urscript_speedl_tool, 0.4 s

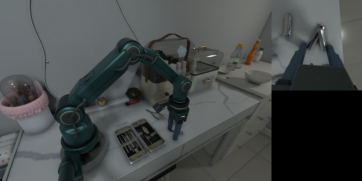R 155 417 349, 3 100 0, 18 0 -98, 43. Camera 1180, 0 52 85, 100 0 0

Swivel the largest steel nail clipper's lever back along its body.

speedl(in_tool([0.000, 0.000, 0.000, 0.00, 0.00, 0.00]), a=5)
rq_move(165)
